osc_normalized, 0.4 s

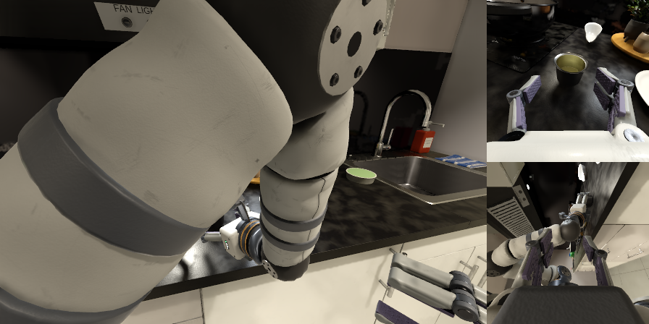R 299 0 129, 11 99 0, 0 0 -100, 54. L 365 336 44, 34 88 -34, 94 -32 11, 92. Camera 77 55 344, 76 55 -34, 59 -81 0

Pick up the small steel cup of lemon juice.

[0.000, 0.000, 0.000, 0.000, 0.000, 0.000, 0.10, -0.004, -0.006, -0.034, 0.135, 0.097, -0.151, -0.54]
